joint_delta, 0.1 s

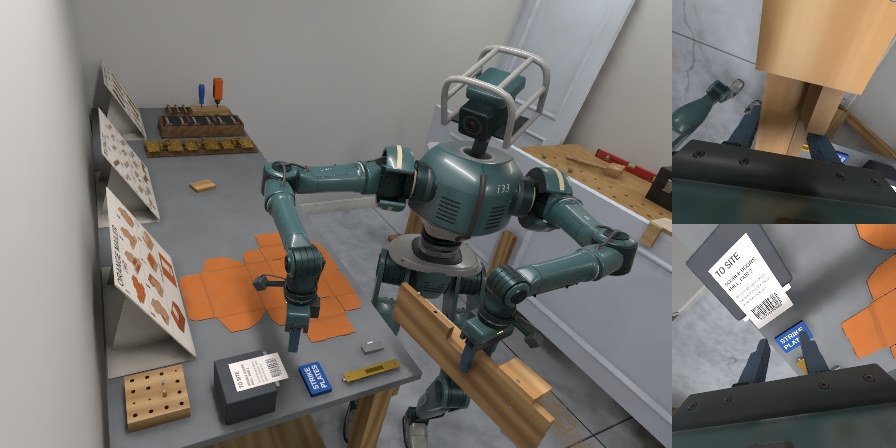R joints 95 68 -99 90 -89 86 -73, 470 -421 149, 0 -1 -100, -100 -8 0, 40. L joints 98 5 -99 72 -80 85 -79, 498 -28 180, 0 0 -100, 57 -82 0, 58. Torso joints 417. Base. Camera 1193 -404 889, -86 4 -52, -4 99 14

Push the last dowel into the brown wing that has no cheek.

R500499500500500500501500 L501502502501501500499460 B503499503
